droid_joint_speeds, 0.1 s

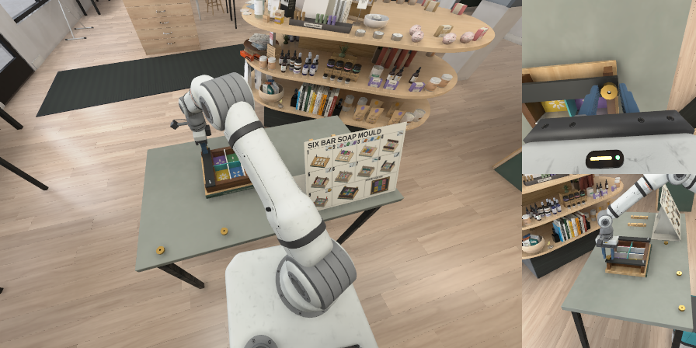R joints -25 53 73 0 54 -70, 664 277 916, 0 0 -100, 100 9 0, 34. Torso joints 540. Base. Camera -4 137 1563, 59 -11 -80, -18 -98 0

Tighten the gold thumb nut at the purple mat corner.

[0.02, 0.02, -0.04, 0.09, 0.03, -2.32, 0.69, 0.000, 0.000, 0.000, 0.00]
